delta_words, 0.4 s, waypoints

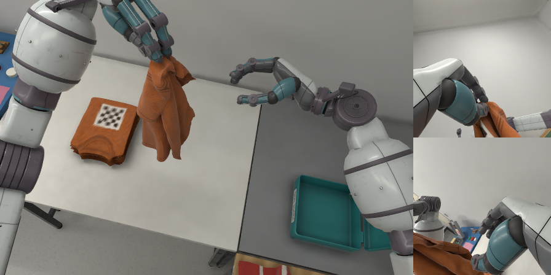R 123 573 447, -96 21 -18, -18 1 98, 47, tips 22 25 153, 29 91 155, 6 92 154. L -60 413 388, 58 50 -64, -33 87 37, 0, tips 23 -53 151, 29 -72 155, 6 -67 153. Base. Camera 986, 6 88 47, 100 -7 0

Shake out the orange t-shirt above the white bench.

R left 25 up 3 away 14 ccw 10 tipleft 1 close 1t500501500i500498500m500499500 L right 0 open 1t501482493i500517493m500504498
